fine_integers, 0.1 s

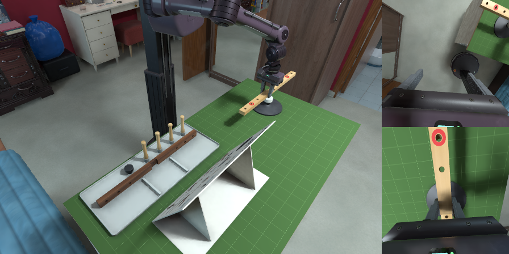R 545 -30 102, 0 0 -100, -97 25 0, 29. L 338 406 360, 0 0 -100, 0 -100 0, 110. Base. Camera 711 -1063 761, -37 65 -67, 87 49 0
54531,-2976,10226,19236,-24791,48,2936,33811,40555,36023,31392,-22,-46,11000,0,0,0

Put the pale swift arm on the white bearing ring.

54485,-2978,9833,19255,-24803,35,0,33794,40545,36033,31403,-22,-28,11000,-8,0,0
